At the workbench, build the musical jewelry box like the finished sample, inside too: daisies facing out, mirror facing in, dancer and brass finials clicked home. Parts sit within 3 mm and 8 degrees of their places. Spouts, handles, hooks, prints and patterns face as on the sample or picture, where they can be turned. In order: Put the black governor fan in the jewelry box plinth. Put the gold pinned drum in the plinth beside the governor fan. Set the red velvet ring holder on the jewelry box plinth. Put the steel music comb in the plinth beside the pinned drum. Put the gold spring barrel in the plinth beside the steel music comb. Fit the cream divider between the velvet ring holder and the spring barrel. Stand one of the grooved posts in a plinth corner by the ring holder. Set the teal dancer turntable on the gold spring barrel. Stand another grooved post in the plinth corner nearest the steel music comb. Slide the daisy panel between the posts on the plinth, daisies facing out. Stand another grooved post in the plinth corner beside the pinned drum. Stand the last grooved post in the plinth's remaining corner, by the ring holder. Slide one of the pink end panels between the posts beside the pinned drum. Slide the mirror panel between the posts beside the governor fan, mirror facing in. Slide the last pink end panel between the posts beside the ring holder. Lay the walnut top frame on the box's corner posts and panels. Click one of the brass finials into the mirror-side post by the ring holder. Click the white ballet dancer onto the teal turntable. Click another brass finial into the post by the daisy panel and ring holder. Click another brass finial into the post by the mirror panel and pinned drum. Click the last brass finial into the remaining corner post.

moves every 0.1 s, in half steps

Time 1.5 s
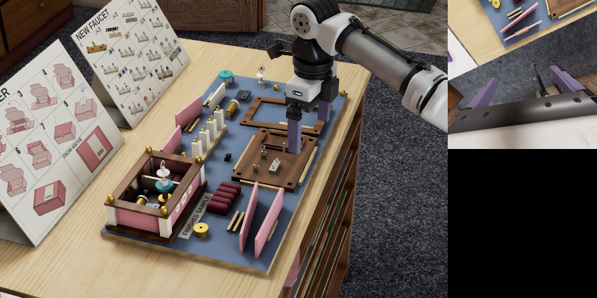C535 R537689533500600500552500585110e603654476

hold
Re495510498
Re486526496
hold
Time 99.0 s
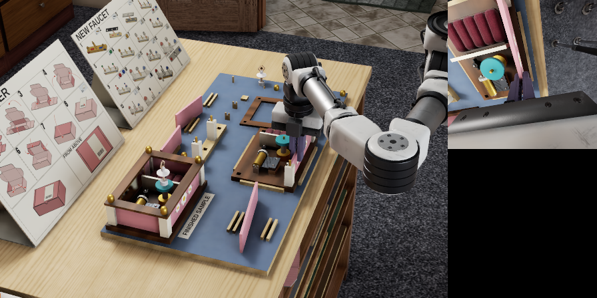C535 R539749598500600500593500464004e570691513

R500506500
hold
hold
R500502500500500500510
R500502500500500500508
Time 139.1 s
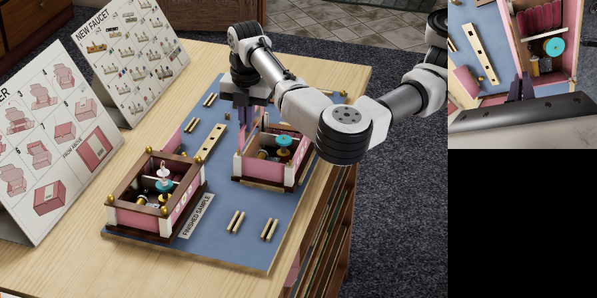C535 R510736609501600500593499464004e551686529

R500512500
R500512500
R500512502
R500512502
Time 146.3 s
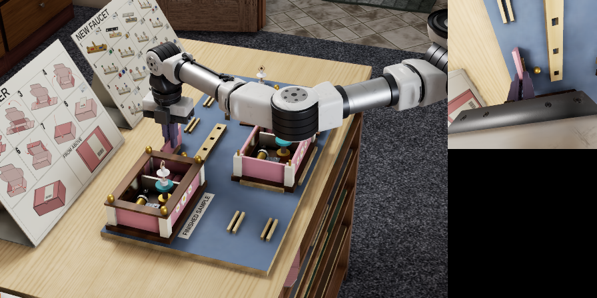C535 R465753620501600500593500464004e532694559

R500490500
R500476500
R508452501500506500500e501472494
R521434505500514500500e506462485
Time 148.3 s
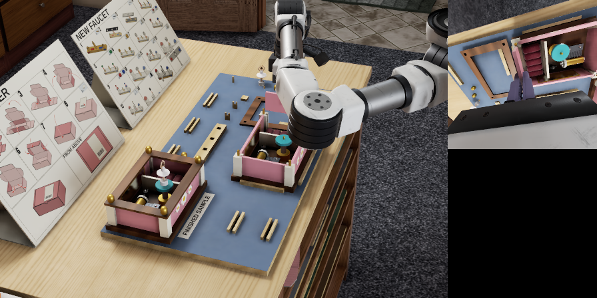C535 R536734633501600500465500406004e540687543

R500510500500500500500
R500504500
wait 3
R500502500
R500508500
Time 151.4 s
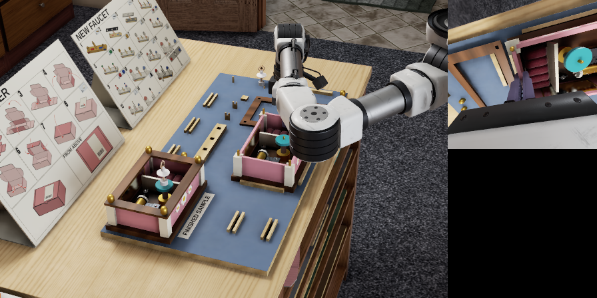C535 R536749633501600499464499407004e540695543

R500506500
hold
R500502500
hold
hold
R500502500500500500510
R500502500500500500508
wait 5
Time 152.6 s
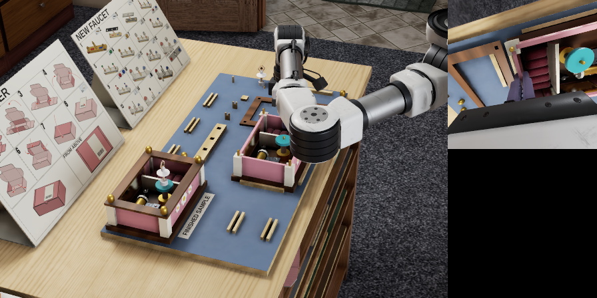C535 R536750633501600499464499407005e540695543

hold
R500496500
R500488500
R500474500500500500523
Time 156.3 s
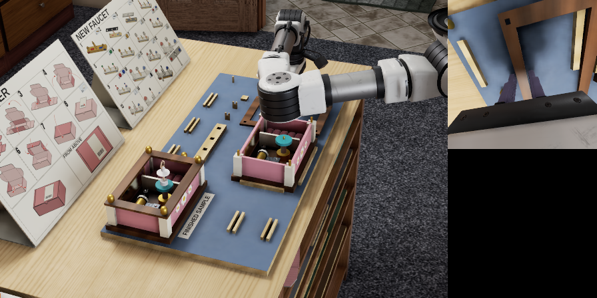C535 R542758673504600498466500406020e527699584

hold
hold
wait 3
R500488500
R500474500
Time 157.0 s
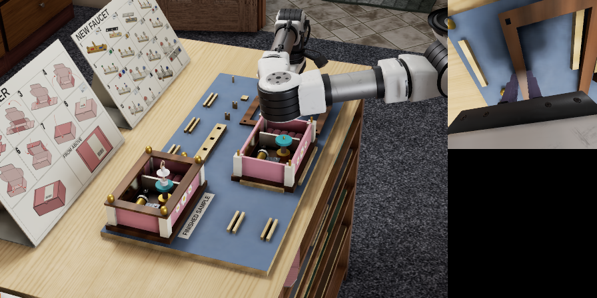C535 R542757673505600499466500406019e527699584

R500446500
R500424498e496458501
R492404487498490500500e497444492
R485402468498476500500e500446474
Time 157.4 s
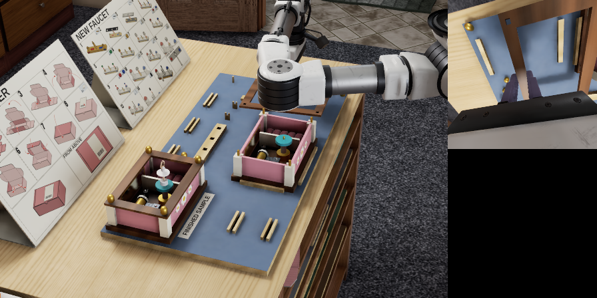C535 R541742671504600498470500405019e527691583

R470424442498454500500
R459454420498436502500
R450484405496424503500e521486401
R448496401496422503500e527490401
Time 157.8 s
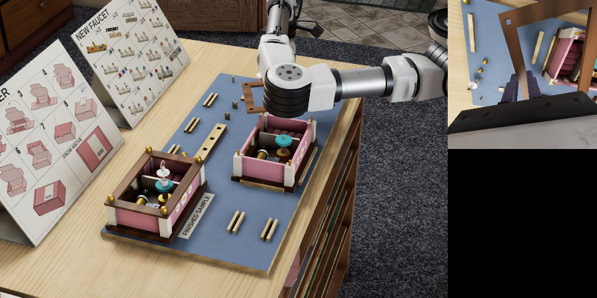C535 R533733655503600499514499401019e529686569

R447502399496422503500e533492402
R447502399498422502500e538496407
R447504399499420504500e542496410
R448502401499420504500
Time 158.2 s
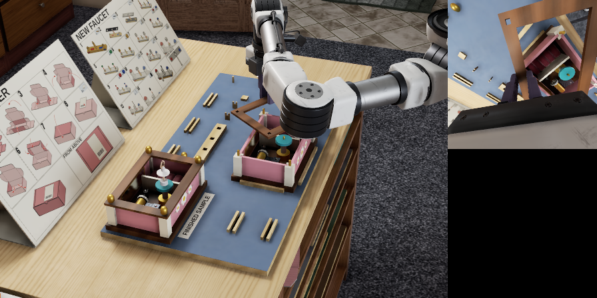C535 R524734638502600500558498418019e537685549

R450504403498424502500
R453502410498428502500
R462510427500442502500e536502450
R474516450500460502500e527500465
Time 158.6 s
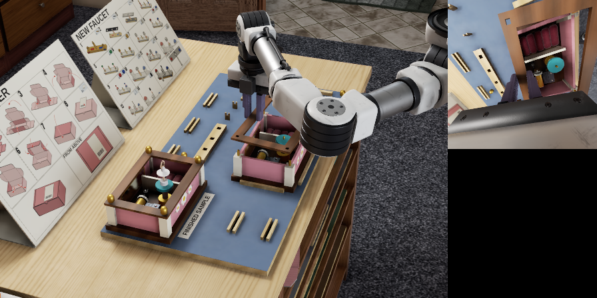C535 R514735619500600500591500458019e545686536

R485520472500480500500
R494518489498492500500
R498508498
R500504502500500500500
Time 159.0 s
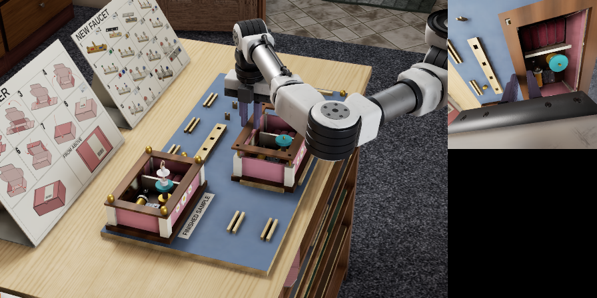C535 R513738617500600499593500464019e547687533

hold
hold
hold
R502502500
R502506500
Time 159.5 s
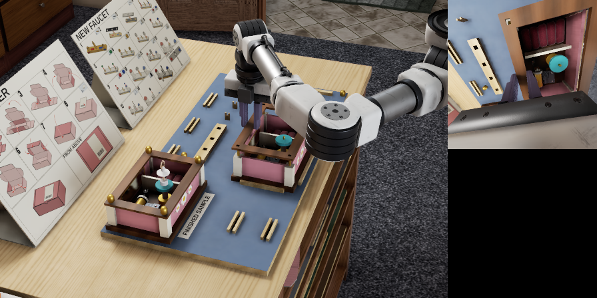C535 R513738617500600500593500464019e547687533

R502510500
R500512500
R500512500
R500512500
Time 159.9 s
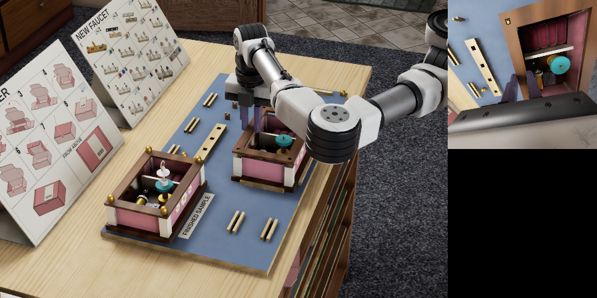C535 R513741617500600500593500464019e547688533

R500512500
R500512500
R500510500
R500508500
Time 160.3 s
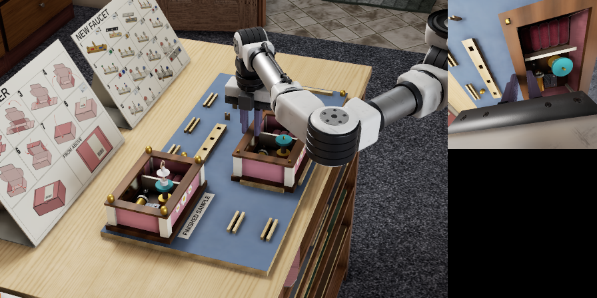C535 R513743617500600500593500464019e547690533

R500506500
R500504500
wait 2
R500502500500500500510
R500502500500500500509
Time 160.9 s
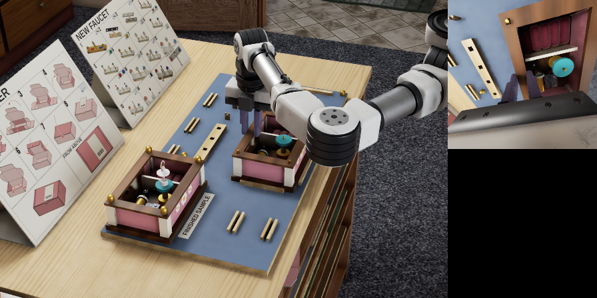C535 R513743617500600500593500464019e547690533

hold
hold
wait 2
R500496500
R500486500
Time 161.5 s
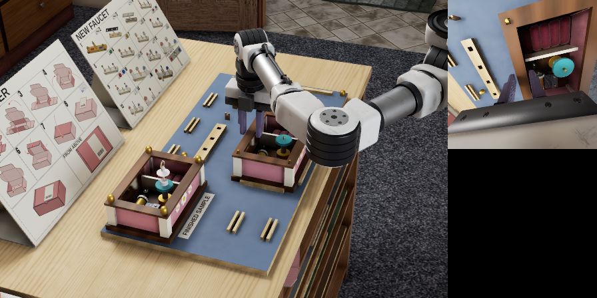C535 R513744617500600500593500464028e547690533

R501468504500498500500
R504448512500496500500
R507444531500490500500e483464521
R513454555500482500500
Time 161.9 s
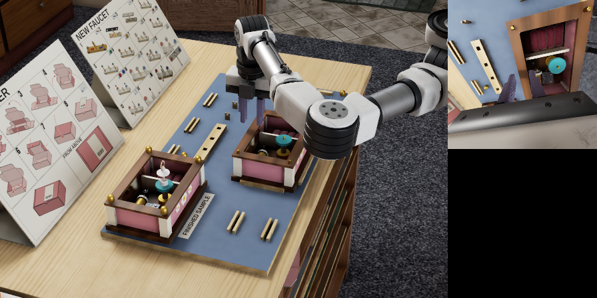C535 R514735619500600500594500467028e546686535

R519478580500474500500
R526506597500470500500
R527524607500468500500e451502585
R530530611500466500500e454504590
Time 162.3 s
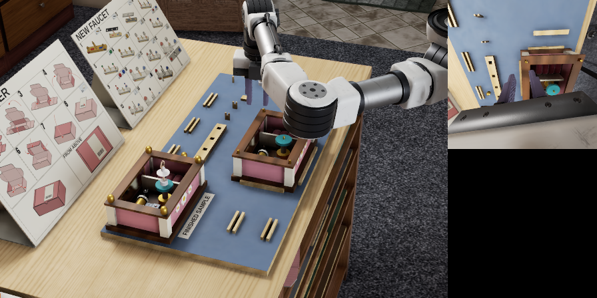C535 R518734637500600499599500486028e537684549

R528530611502464500500e459506596
R528532611502464500500e464506603
R528530611500464500500
R530530611500466500500
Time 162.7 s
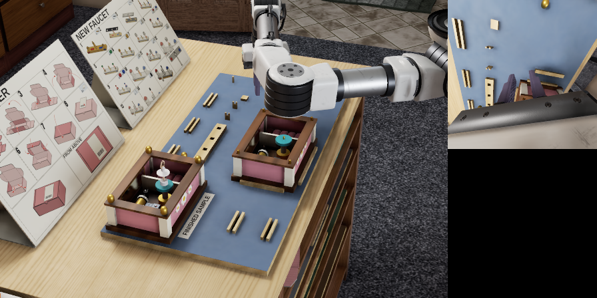C535 R524740659500600499599500511028e529685569

R528530611502466500500
R528532611502466500500e489512605
R527530607500466500500
R526526599500468500500
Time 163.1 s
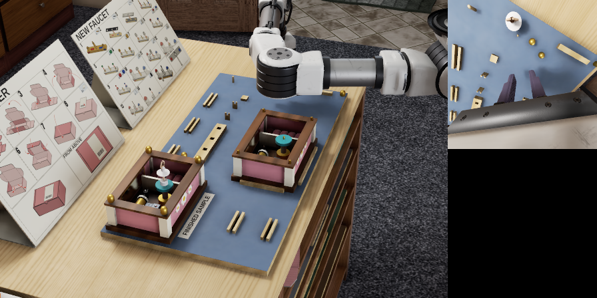C535 R529746679500600499595500531028e526687591

R521526582502474500500
R513528557502482502500
R507528531500490502500
R504522514
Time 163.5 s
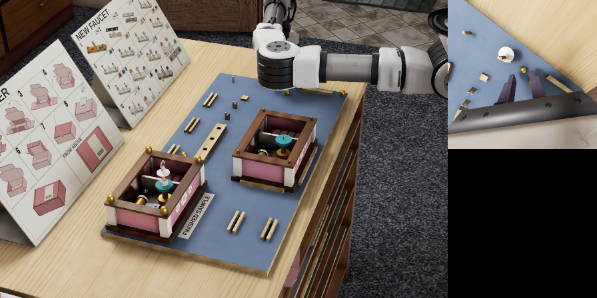C535 R533752694500600499589500546028e527691604

R501514504
hold
hold
hold
hold
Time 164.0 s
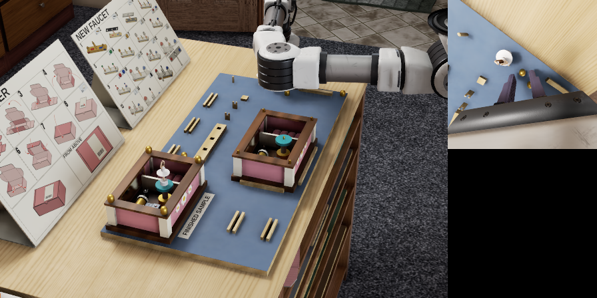C535 R533754694500600499588501547028e527692604

hold
R500506500
R500514500
R500522500502500498500e500506502
R500526502
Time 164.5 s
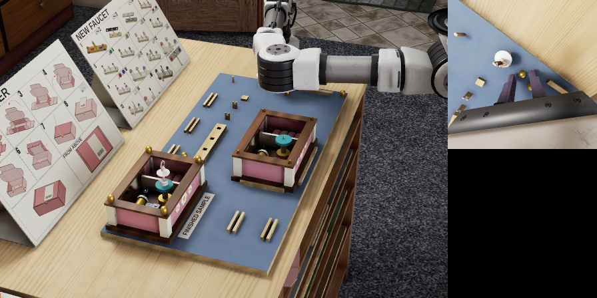C535 R533756694500600500588500547028e527693604

R500522500
R500514500
R500506500
hold
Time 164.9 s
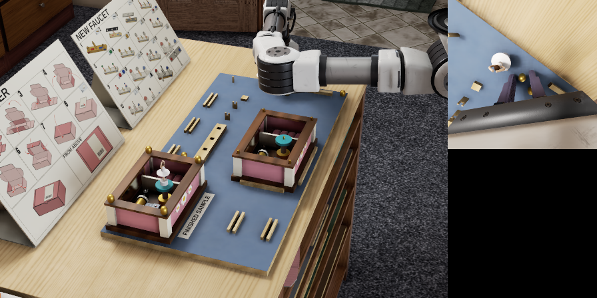C535 R533759694501600500588499547028e528694604

hold
R500500500500500500480
hold
hold
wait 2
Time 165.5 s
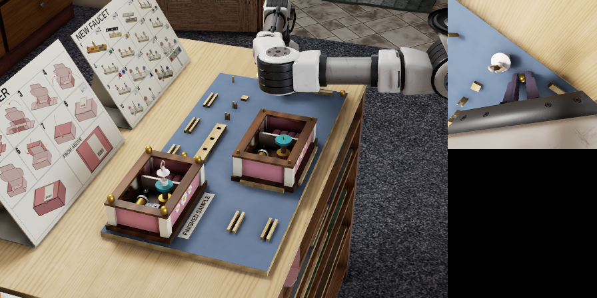C535 R533759694501600500588499547014e528694604

hold
hold
R500500500500500500495
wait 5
R500490500
R500478498
R499458494
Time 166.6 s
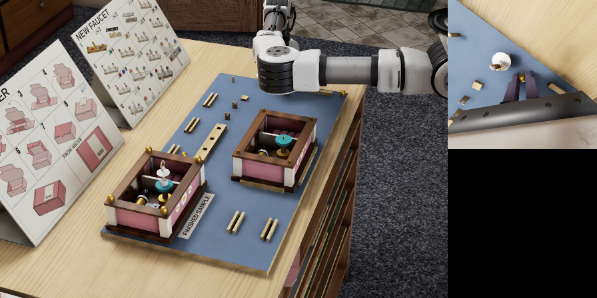C535 R533758694501600500588499547014e527694604

R497440484
R491430459e494460461
R485430433
R481446408498500500500
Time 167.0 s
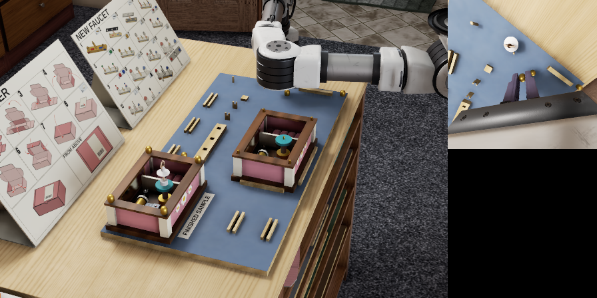C535 R532747689500600500588500547014e526687596

R479464396
R476476388e507488394
R476478388e515486388
R476480386e521488391
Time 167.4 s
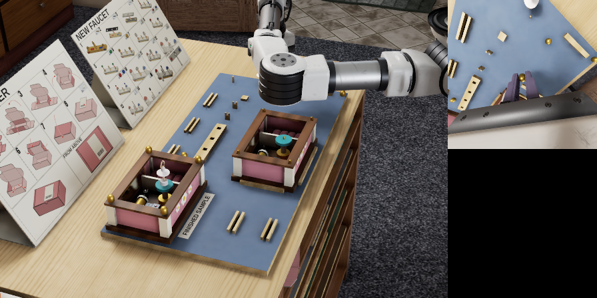C535 R527738666500600500588500547014e528684575

R478482388e528492394
R479480396e531492404
R481486408e533494414
R485496432e526502437
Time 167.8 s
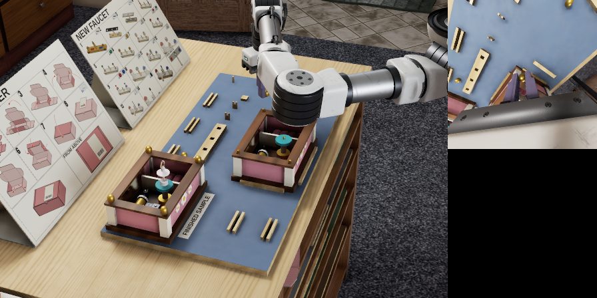C535 R523735647500600500588500547014e534683555

R490508453e519508456
R496514476e510510476
R498514490e505502491
R500510498e500504500
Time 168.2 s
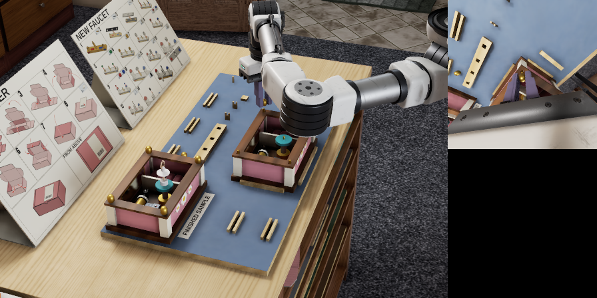C535 R522737638501600500588500547014e536684549

hold
R498500500500498502500
hold
hold
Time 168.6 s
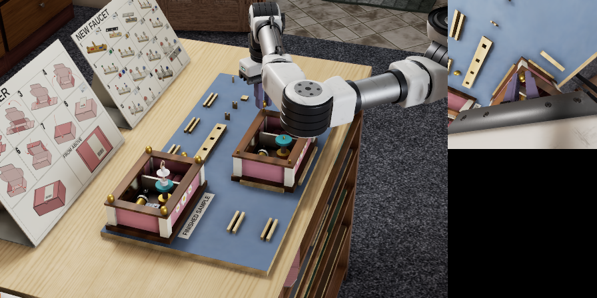C535 R521738638500600500588501547014e536685549

hold
R500502500
R500506500500502498500
R500510500
R500512500
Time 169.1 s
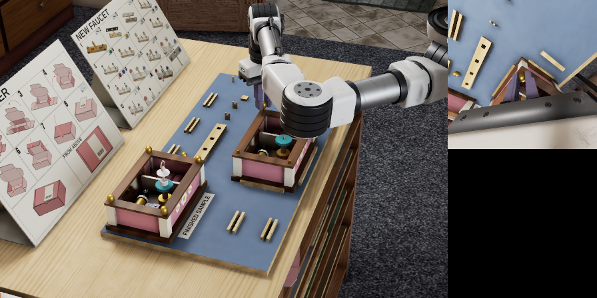C535 R521738638500600499588500547014e536685549

R500512500
R500512500
R500514500
R500514500
